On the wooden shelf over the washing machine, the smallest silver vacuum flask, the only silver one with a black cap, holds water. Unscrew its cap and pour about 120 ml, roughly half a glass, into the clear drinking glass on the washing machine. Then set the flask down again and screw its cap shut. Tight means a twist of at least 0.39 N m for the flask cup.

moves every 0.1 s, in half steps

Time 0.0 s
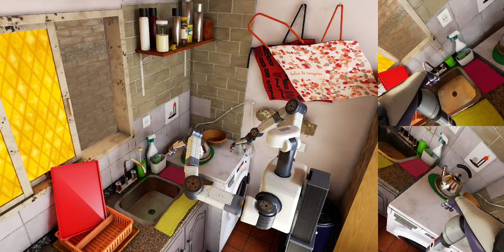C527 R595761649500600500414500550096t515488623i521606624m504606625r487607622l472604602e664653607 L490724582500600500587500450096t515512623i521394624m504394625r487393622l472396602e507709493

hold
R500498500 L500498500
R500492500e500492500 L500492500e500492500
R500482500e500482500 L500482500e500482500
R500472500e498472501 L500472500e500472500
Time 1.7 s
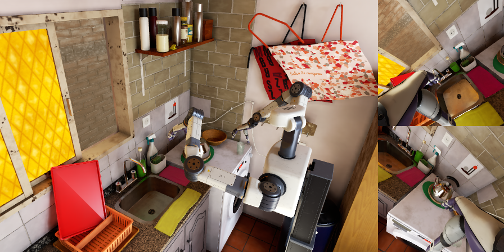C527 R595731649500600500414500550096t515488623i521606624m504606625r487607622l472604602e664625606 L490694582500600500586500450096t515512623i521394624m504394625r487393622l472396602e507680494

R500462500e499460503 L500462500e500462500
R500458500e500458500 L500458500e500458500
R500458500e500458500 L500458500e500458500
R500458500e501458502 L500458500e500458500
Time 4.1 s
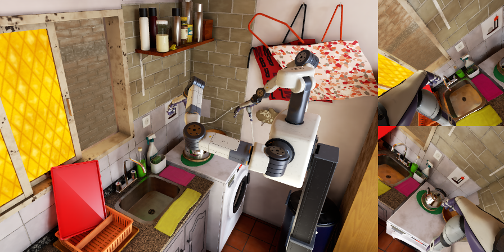C527 R595690649500600500414500550096t515488623i521606624m504606625r487607622l472604602e664582608 L490652582500600500587500450096t515512623i521394624m504394625r487393622l472396602e507638493

R500500500
B502500504
B506500515
B512500529
B518499542
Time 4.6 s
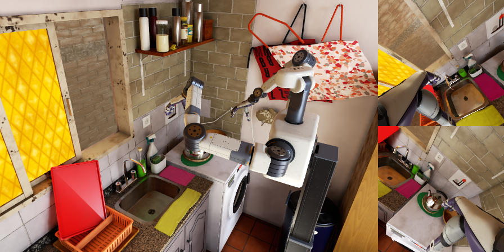C527 R588690649499600500411500547096t515488623i521606624m504606625r487607622l472604602e657582610 L485652577500600500589500454096t515512623i521394624m504394625r487393622l472396602e505638489

L489504500 B523498553
B526498562
B529497569
B530494574
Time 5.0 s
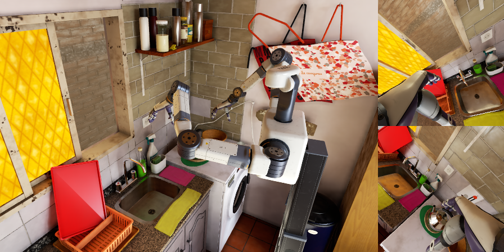C527 R552690645500600500405500530096t515488623i521606624m504606625r487607622l472604602e627582620 L463652556500600500595500470096t515512623i521394624m504394625r487393622l472396602e500638473

B529492575
B528492575
B526491572
B523490565
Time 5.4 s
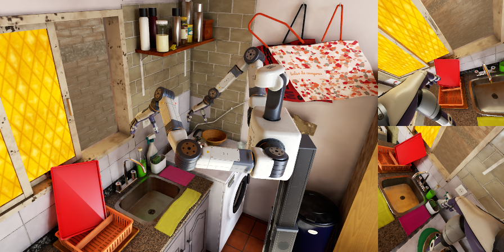C527 R516690636500600500401500511096t515488623i521606624m504606625r487607622l472604602e591582626 L447652531500600500599500489096t515512623i521394624m504394625r487393622l472396602e500638455

B520491558
B515492548
B510493536
B505497523
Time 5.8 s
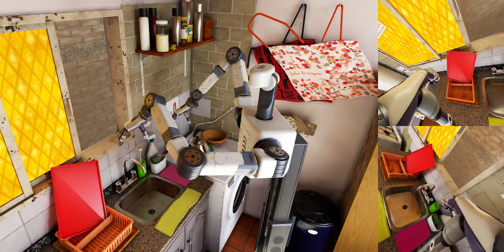C527 R488690622501600500400501493096t515488623i521606624m504606625r487607622l472604602e568582626 L438653507500600500600500507096t515512623i521394624m504394625r487393622l472396602e503638444

hold
hold
hold
hold
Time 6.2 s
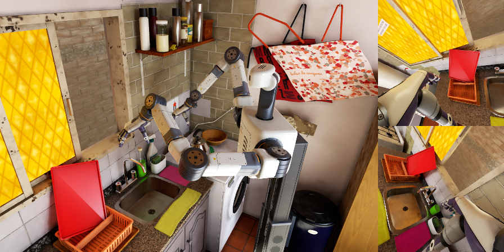C527 R487689621500600500400500492096t515488623i521606624m504606625r487607622l472604602e567582626 L439652505500600500600500508096t515512623i521394624m504394625r487393622l472396602e504638442

hold
hold
hold
hold
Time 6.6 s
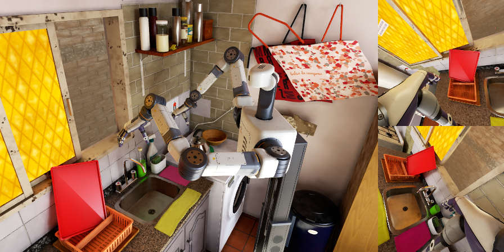C527 R487690621500600500400500492096t515488623i521606624m504606625r487607622l472604602e567582626 L438652505500600500600500508096t515512623i521394624m504394625r487393622l472396602e504638442

hold
hold
hold
R503484508496506506500
